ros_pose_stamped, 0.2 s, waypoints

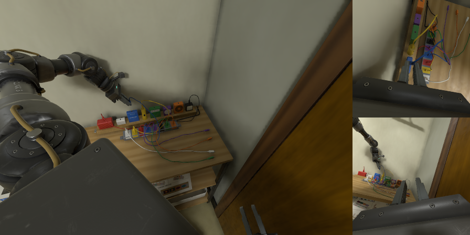R 360 -25 168, 50 78 38, 62 -62 48, 25. L 408 685 174, 43 -26 -87, -52 -85 0, 12. Base. Head 43 46. Camera 109 55 727, 51 47 -72, 68 -74 0
right_pose: {position: {x: 0.3598, y: -0.0248, z: 0.1677}, orientation: {x: -0.400, y: -0.390, z: -0.808, w: 0.189}}
right_gripper: {position: 0.0248}
left_pose: {position: {x: 0.4085, y: 0.6853, z: 0.1737}, orientation: {x: 0.930, y: -0.262, z: 0.250, w: 0.069}}
left_gripper: {position: 0.0118}
base: {forward: 0.0000, left: 0.0000, turn_left: 0.000}
head: {pan: 0.743, tilt: 0.805}

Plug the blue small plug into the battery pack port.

right_pose: {position: {x: 0.3601, y: -0.0249, z: 0.1675}, orientation: {x: -0.400, y: -0.389, z: -0.808, w: 0.189}}
left_pose: {position: {x: 0.4044, y: 0.6901, z: 0.1483}, orientation: {x: 0.930, y: -0.262, z: 0.250, w: 0.067}}
left_gripper: {position: 0.0000}
